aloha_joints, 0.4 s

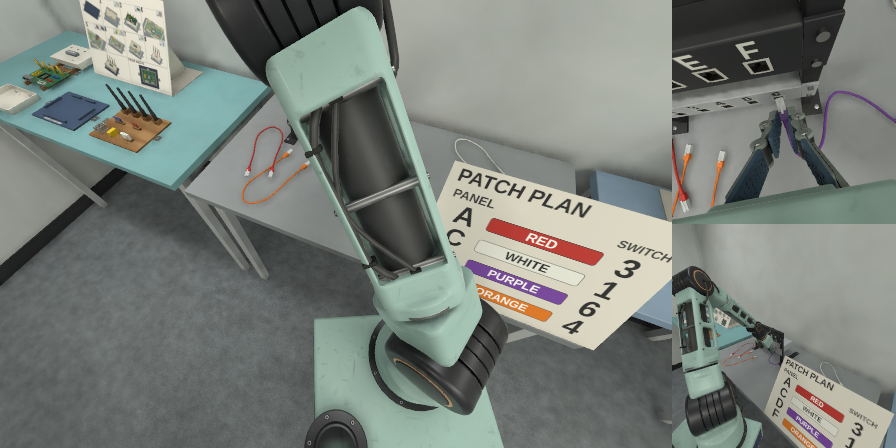R joints -46 34 -43 116 25 12 12, 589 30 104, 48 -19 -86, -36 -93 1, 12. Torso joints 341. Base. Camera -12 131 642, 53 -3 -85, -6 -100 0
[-0.809, 0.599, -0.755, 2.019, 0.434, 0.215, 0.203, 0.09, 0.341, 0.000, 0.000, 0.000]

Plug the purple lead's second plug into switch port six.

[-0.774, 0.651, -0.786, 1.860, 0.442, 0.484, 0.265, 0.00, 0.341, 0.000, 0.000, 0.000]
